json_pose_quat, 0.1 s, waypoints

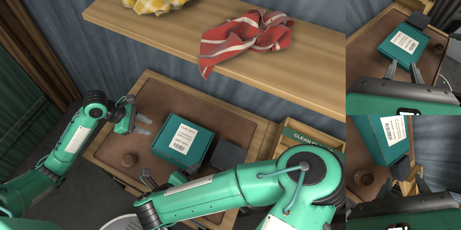R 451 -77 176, 80 -23 -55, 57 3 82, 60. L 521 145 170, 32 -63 -70, -89 -45 -1, 35. Base. Camera 266 -96 901, 42 22 -88, 50 -87 1
{"right": {"position": [0.451, -0.077, 0.176], "rotation": [0.402, 0.652, 0.593, 0.249], "gripper": 0.060}, "left": {"position": [0.521, 0.145, 0.170], "rotation": [0.199, 0.786, -0.484, 0.329], "gripper": 0.035}, "base": [0.000, 0.000, 0.000]}

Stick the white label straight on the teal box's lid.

{"right": {"position": [0.452, -0.079, 0.178], "rotation": [0.400, 0.653, 0.592, 0.250]}, "left": {"position": [0.516, 0.174, 0.178], "rotation": [0.183, 0.810, -0.444, 0.338]}}
